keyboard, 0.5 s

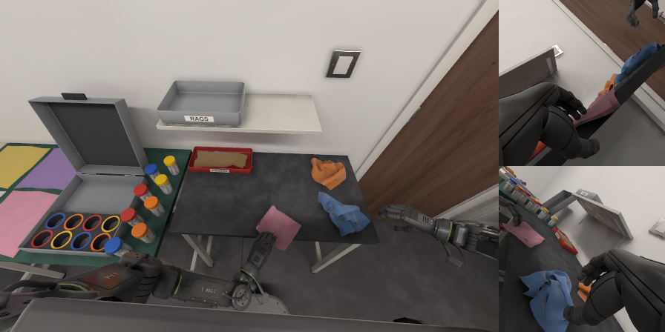R 460 602 244, -40 87 30, -69 -50 52, 40, tips 13 13 105, 17 66 105, 3 66 105, -11 66 102, -23 68 92. L 78 714 207, 41 65 65, -35 76 -54, 38, tips 13 -15 104, 17 -66 105, 3 -65 106, -10 -65 102, -23 -66 92. Base. Camera 709, 0 78 63, 100 0 0

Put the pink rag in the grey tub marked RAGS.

R> x1 L> d3 r7 w5 x23 thumb 0 -11 0 index 0 12 0 middle 0 13 0 ring 0 11 0 little 0 11 0
